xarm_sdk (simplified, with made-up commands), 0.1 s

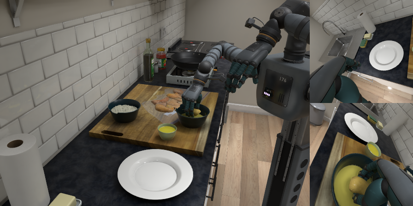R 318 -261 75, 1 0 -100, 92 39 1, 27, tips 16 23 124, 24 64 125, 6 66 125, -10 40 59, -21 40 54. L 377 70 348, 0 0 -100, -100 0 0, 96, tips 15 12 123, 21 -106 124, 4 -106 125, -13 -107 122, -28 -104 102. Camera 982 644 655, -41 -80 -43, -89 46 -1
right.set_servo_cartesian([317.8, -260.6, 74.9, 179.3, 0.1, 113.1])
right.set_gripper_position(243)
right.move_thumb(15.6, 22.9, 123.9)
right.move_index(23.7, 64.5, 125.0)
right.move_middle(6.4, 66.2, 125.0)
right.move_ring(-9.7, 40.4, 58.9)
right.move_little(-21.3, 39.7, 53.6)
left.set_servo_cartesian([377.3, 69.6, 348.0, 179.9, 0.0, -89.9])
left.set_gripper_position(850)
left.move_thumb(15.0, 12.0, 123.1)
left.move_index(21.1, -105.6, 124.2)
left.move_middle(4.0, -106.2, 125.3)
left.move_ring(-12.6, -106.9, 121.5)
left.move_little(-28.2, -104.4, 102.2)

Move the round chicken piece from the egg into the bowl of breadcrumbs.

right.set_servo_cartesian([317.8, -260.7, 105.0, 179.3, 0.1, 113.1])
right.set_gripper_position(131)
right.move_thumb(15.6, 25.3, 123.9)
right.move_index(23.7, 62.1, 124.5)
right.move_middle(6.4, 63.7, 125.0)
right.move_ring(-9.8, 41.0, 57.8)
right.move_little(-21.2, 40.7, 52.5)
left.set_servo_cartesian([377.6, 69.6, 348.1, 180.0, 0.0, -89.9])
